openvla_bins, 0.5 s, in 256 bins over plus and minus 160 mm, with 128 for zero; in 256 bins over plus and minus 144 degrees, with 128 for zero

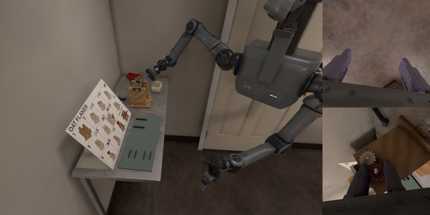R -135 -186 1269, -69 65 -32, 43 72 54, 31. L 274 436 1004, -5 77 63, 86 -29 42, 94. Base. Camera 1623, 0 -78 -63

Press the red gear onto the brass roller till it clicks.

128 128 128 128 128 128 119 128 128 128 128 128 128 255 128 128 128
